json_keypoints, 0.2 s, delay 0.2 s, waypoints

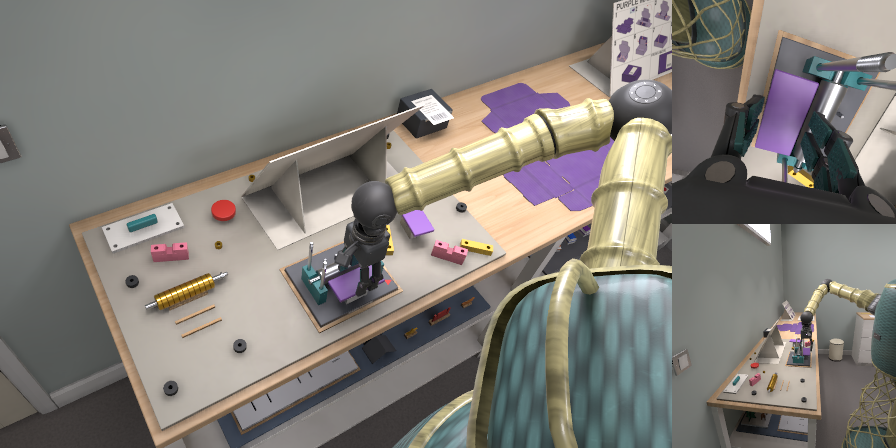R 536 -288 111, 0 1 -100, 99 -16 0, 61. Base. Camera 130 248 1097, 43 -46 -78, -65 -76 10
{"arm": {"points": [535.8, -288.7, 231.1, 496.2, -281.4, 111.1, 575.7, -294.6, 111.2]}, "base": [0.0, 0.0, 0.000]}

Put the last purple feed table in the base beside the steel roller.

{"arm": {"points": [537.7, -293.1, 299.6, 493.0, -286.0, 179.8, 581.3, -300.6, 179.4]}, "base": [0.1, 0.0, 0.001]}
